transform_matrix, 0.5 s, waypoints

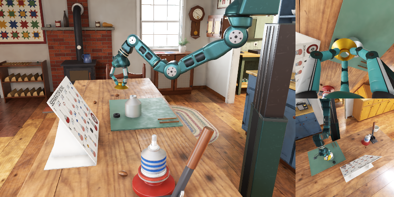R 660 -49 201, 1 -1 -100, -98 -21 -1, 31, tips 0 -23 152, 21 12 152, -21 12 152. Base. Camera 300 1207 525, 16 -94 -31, -99 -17 0
matrix: 0.209 -0.978 0.009 0.660 -0.978 -0.209 -0.008 -0.049 0.010 -0.007 -1.000 0.201; gripper: 0.031; thumb: 0.000 -0.023 0.152; index: 0.021 0.012 0.152; middle: -0.021 0.012 0.152
base: 0.000 0.000 0.000

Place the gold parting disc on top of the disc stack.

matrix: 0.589 -0.808 -0.002 0.594 -0.808 -0.589 -0.008 0.141 0.005 0.006 -1.000 0.242; gripper: 0.017; thumb: 0.000 -0.013 0.147; index: 0.007 0.003 0.145; middle: -0.008 0.004 0.146
